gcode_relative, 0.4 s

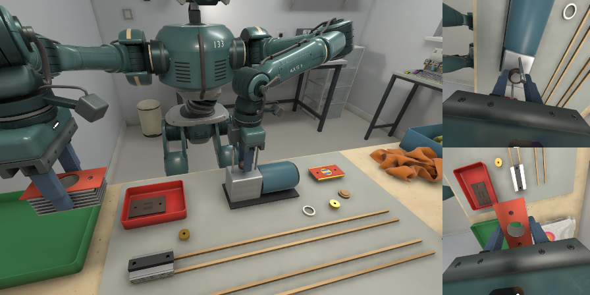R 586 -279 1043, 0 2 -100, 100 0 0, 49. L 453 57 932, 0 1 -100, 100 1 0, 32. Base. Camera 869 -106 1279, -81 19 -56, 23 97 0

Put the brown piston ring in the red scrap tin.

T1 G91 G1 X0.0 Y0.0 Z0.0 A0.0 B0.0 C0.0 S33.9
T2 G91 G1 X-0.5 Y0.3 Z4.8 A0.0 B0.0 C0.0 S23.9
